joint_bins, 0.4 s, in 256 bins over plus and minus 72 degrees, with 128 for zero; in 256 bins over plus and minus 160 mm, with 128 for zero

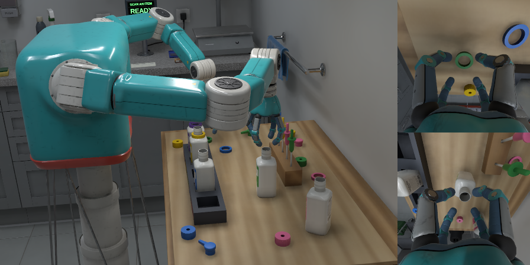R joints 78 33 -66 87 -97 93 -71, 482 -96 182, 0 1 -100, 74 -67 0, 46, tips 0 -30 123, 30 0 123, 0 29 123, -29 0 123. L joints 64 72 -87 121 -106 66 23, 358 308 59, 0 -1 -100, 74 -67 1, 60, tips 0 36 123, 36 0 123, 0 -37 123, -37 0 123. Torso joints 533. Base. Camera 209 -1342 730, 7 92 -38, 99 -9 -5

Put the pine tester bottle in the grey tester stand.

128 128 128 126 128 128 126 94 128 128 128 128 128 128 128 128 128 128 128 128 128 128 128 128 128 128 128 121 128 128 128 128 128 128 128 128 128 128 128 128 128 128 128 128
